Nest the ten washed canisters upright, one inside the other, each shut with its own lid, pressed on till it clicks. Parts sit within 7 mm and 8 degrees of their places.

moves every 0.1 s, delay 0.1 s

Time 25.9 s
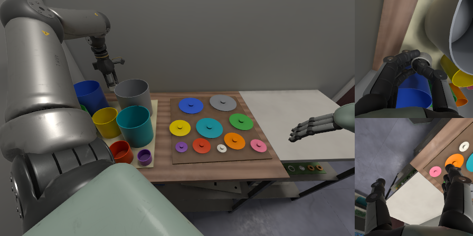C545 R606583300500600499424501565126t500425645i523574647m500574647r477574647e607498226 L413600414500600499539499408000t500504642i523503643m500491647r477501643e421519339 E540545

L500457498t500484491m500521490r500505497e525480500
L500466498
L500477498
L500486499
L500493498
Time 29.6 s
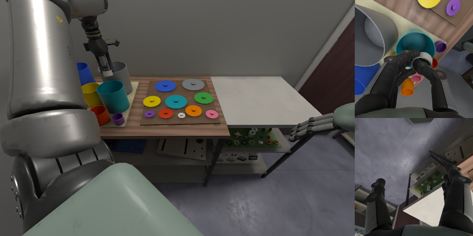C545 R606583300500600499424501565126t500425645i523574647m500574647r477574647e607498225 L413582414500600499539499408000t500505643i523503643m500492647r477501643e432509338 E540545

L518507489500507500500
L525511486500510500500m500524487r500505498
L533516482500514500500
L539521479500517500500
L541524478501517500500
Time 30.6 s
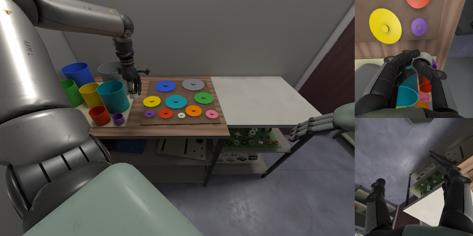C545 R606583300500600499424501565126t500425645i523574647m500574647r477574647e607498226 L449605396499600499487499401000t500505643i523503643m500492647r477501643e418508330 E540545

L538532480500516499500
L536530481500515499500
L530525484500513499500
L524520486500510500500
L517513490500507500500
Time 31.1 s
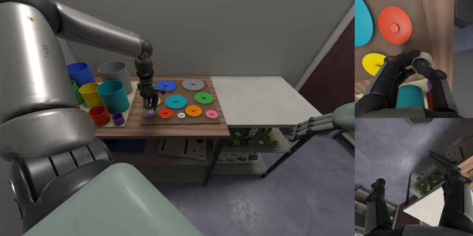C545 R606583300500600499424501565126t500425645i523574647m500574647r477574647e606498226 L467621387499600499460499408000t500505643i523503643m500492647r477501643e423512336 E540545

L510507494500504499500
L504502496t500485493m500525486r500505497
hold
L500499499
hold
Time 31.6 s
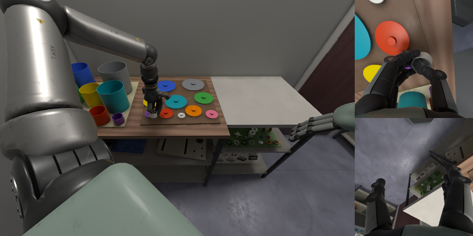C545 R606583300500600500424501565126t500425645i523574647m500574647r477574647e606498226 L471625385499600499456499410000t500505644i523503643m500492647r477501643e426513338 E540545

hold
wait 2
L501500500
L503503501
L505508502
L505512503
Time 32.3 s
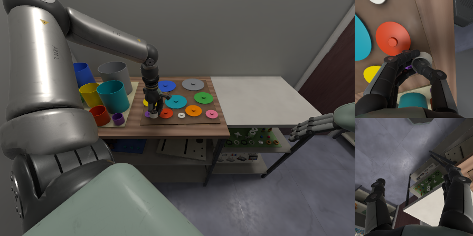C545 R606583300500600500424500565126t500425645i523574647m500574647r477574647e606498226 L472626385500600499456499410000t500505644i523503643m500492647r477501643e427513339 E540545

L503513502
L501511500t500489494i500502499m500518491r500504498
L500506499t500496498i500501499m500507497r500501499
L500502499t500501500i500499500m500499500r500499500
hold
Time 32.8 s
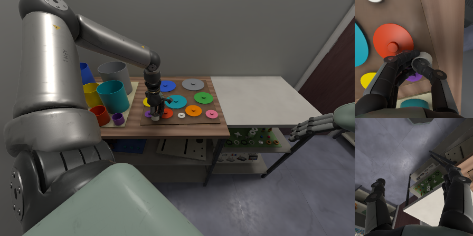C545 R606583300500600499424501565126t500425645i523574647m500574647r477574647e606498226 L473632386499600499456499410000t500506644i523503643m500491647r477501643e430516342 E540545

Lt500501500i500499500r500499500
L500499498t500501500i500499500m500500499
Lt500503500i500497500m500498499r500497500
Lt500508500i500488501m500494499r500491501
Lt500513500i500483502m500491499r500486502
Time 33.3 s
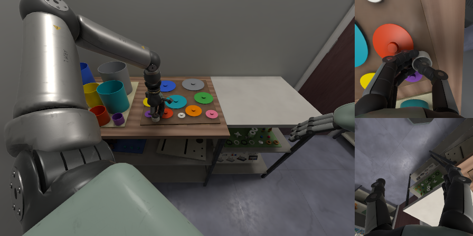C545 R606583300500600500424500565126t500425645i523574647m500574647r477574647e606498226 L473633386500600499456499410002t500508644i523500644m500488647r477498643e429517342 E540545

Lt500510500m500494500r500487502
Lt500506501i500491502m500498501r500491502
L500499499
Li500498501m500501500
L500498499
L500494499
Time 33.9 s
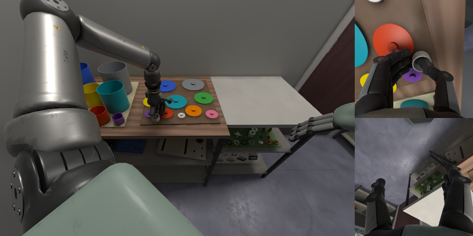C545 R606583300500600500424500565126t500425645i523574647m500574647r477574647e606498226 L473633386500600499456499410019t500519645i523484646m500483647r477484646e430517342 E540545

L500489498
L500484498
L500481499
L500482499
L500487498
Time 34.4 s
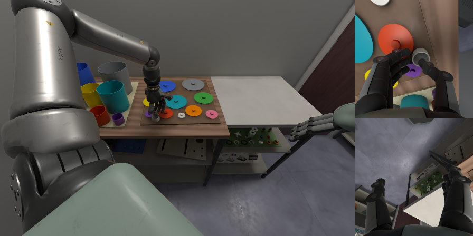C545 R606583300500600499424501565126t500425645i523574647m500574647r477574647e606498226 L473627387500600499456499410018t500519645i523484646m500483647r477484646e428514340 E540545

L500493498
L500497499
hold
hold
hold
